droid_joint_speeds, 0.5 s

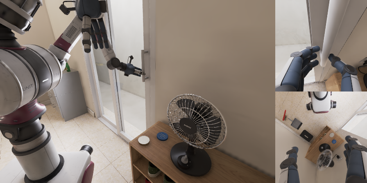R joints 152 16 79 84 -42 -99 -22, 460 -27 610, 0 0 -100, 0 100 0, 126, tips 0 -75 145, 23 74 147, 0 74 147, -23 74 147. L joints 159 22 -6 128 24 54 68, 615 448 379, 76 49 -43, 54 -84 0, 31, tips 0 29 147, 23 -13 146, 0 -19 146, -23 -13 146. Torso joints 154. Camera 623 -503 629, -4 92 -39, 100 2 -5

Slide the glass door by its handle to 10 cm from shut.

[0.00, -0.01, 0.00, 0.00, 0.00, 0.00, 0.01, 0.00, 0.000, 0.000, 0.000, 0.000, 0.000, 0.000, 0.000, 0.000, 0.000, 0.000, 0.000, 0.000, 0.21, 0.23, -0.31, 0.15, -0.34, 0.01, 0.01, 1.00, 0.000, -0.061, -0.032, 0.000, 0.023, -0.011, 0.000, 0.031, -0.011, 0.000, 0.023, -0.011, 0.000]
